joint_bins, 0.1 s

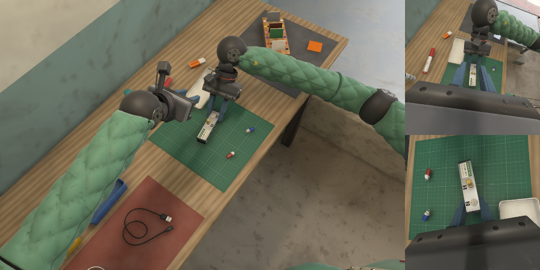R joints 71 2 -62 81 -82 98 -62, 699 279 20, -44 36 -82, 64 77 -1, 29. L joints -6 108 15 126 118 -36 169, 655 358 202, 54 -55 -64, -71 -70 0, 31. Torso joints 461. Camera 155 405 869, 49 -7 -87, -22 -97 -5

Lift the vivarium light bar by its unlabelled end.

129 128 129 128 129 129 129 0 127 128 128 128 128 129 128 71 128
